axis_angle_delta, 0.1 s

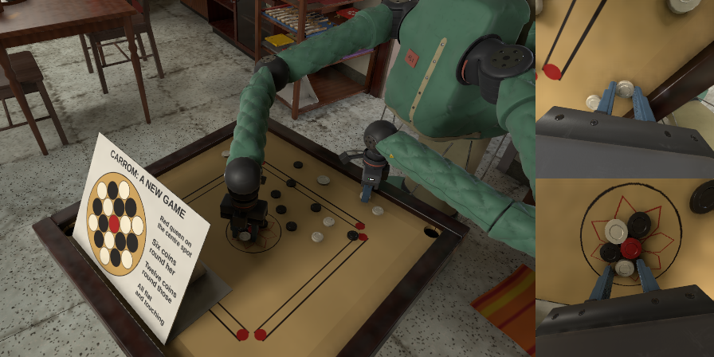R 861 266 14, 0 0 -100, -80 60 0, 42. L 473 253 16, 0 -1 -100, -62 -78 1, 30. Base. Camera 1083 918 819, -30 -69 -66, -92 38 2

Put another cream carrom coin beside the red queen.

right position: -0.5 -0.4 1.5; rotation: -0.14 0.11 0.98 0.5
left position: 0.8 0.0 1.4; rotation: 0.00 -0.41 -0.91 1.1; gripper: 2.3
base: 0.0 0.0 0.0
